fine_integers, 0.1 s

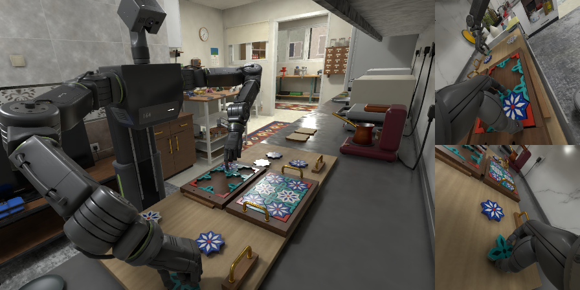R 601 -355 929, 0 0 -100, 53 85 0, 19, tips 12 17 105, 13 60 106, 5 37 62, -8 34 55, -18 33 50. L 405 70 948, -3 -2 -100, -38 93 -1, 38, tips 13 -5 105, 12 -75 106, 5 -37 58, -8 -34 51, -18 -34 47. Base. Camera 844 -537 1294, -59 73 -34, 79 61 -5
60119,-35546,92866,8647,30202,-31,1885,1229,1676,10498,1266,5976,10635,529,3665,6245,-822,3393,5515,-1803,3300,4964,40547,6990,94805,6017,-30514,217,3802,1257,-516,10456,1241,-7486,10556,536,-3668,5763,-798,-3423,5147,-1785,-3363,4651,0,0,0

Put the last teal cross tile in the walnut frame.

60103,-35555,92885,8648,30203,-36,355,1241,2111,10471,1273,5399,10422,529,3665,6045,-822,3393,5315,-1747,3305,4897,40548,7011,95589,6024,-30512,214,4281,1263,-188,10455,1245,-7639,10555,536,-3668,6063,-798,-3423,5347,-1763,-3349,4690,4,-4,-2
